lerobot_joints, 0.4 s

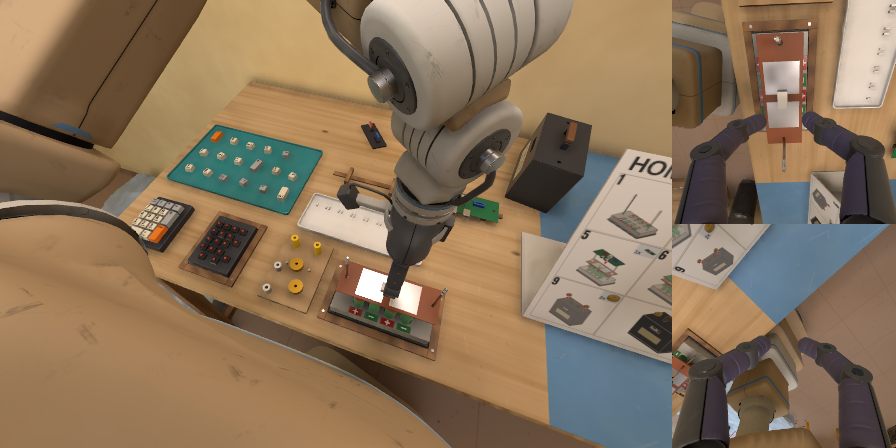R joints 146 39 -123 130 -67 33 -63, 302 -269 221, 0 0 -100, -50 -86 0, 25, tips 0 -21 146, 0 21 147. L joints 122 4 -102 120 -66 21 43, 275 72 154, 0 0 -100, 97 26 0, 34, tips 0 26 146, 0 -25 146. Torso joints 465. Base. Head 35 56. Camera 82 40 522, 46 32 -83, 57 -82 0
{"right_j1.pos": 146.0, "right_j2.pos": 38.7, "right_j3.pos": -122.6, "right_j4.pos": 130.4, "right_j5.pos": -67.0, "right_j6.pos": 33.3, "right_j7.pos": -63.2, "right_grip.pos": 20, "right_thumb_x.pos": 0.0, "right_thumb_y.pos": -20.9, "right_thumb_z.pos": 145.9, "right_index_x.pos": 0.0, "right_index_y.pos": 21.0, "right_index_z.pos": 147.0, "left_j1.pos": 122.3, "left_j2.pos": 3.5, "left_j3.pos": -102.1, "left_j4.pos": 119.7, "left_j5.pos": -65.9, "left_j6.pos": 21.3, "left_j7.pos": 42.5, "left_grip.pos": 27, "left_thumb_x.pos": 0.0, "left_thumb_y.pos": 25.6, "left_thumb_z.pos": 146.2, "left_index_x.pos": 0.0, "left_index_y.pos": -24.6, "left_index_z.pos": 146.4, "t1.pos": 464.5, "forward.pos": 0.0, "left.pos": 0.0, "turn_left.pos": 0.0, "pan.pos": 34.9, "tilt.pos": 55.6}

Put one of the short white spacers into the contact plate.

{"right_j1.pos": 146.2, "right_j2.pos": 38.9, "right_j3.pos": -122.5, "right_j4.pos": 130.7, "right_j5.pos": -67.0, "right_j6.pos": 33.3, "right_j7.pos": -63.0, "right_grip.pos": 20, "right_thumb_x.pos": 0.0, "right_thumb_y.pos": -20.7, "right_thumb_z.pos": 145.9, "right_index_x.pos": 0.0, "right_index_y.pos": 21.1, "right_index_z.pos": 147.0, "left_j1.pos": 122.4, "left_j2.pos": 3.4, "left_j3.pos": -102.0, "left_j4.pos": 119.8, "left_j5.pos": -65.9, "left_j6.pos": 21.3, "left_j7.pos": 42.8, "left_grip.pos": 27, "left_thumb_x.pos": 0.0, "left_thumb_y.pos": 26.6, "left_thumb_z.pos": 145.8, "left_index_x.pos": 0.0, "left_index_y.pos": -24.8, "left_index_z.pos": 146.5, "t1.pos": 464.5, "forward.pos": -3.7, "left.pos": -2.3, "turn_left.pos": 0.0, "pan.pos": 34.9, "tilt.pos": 55.6}
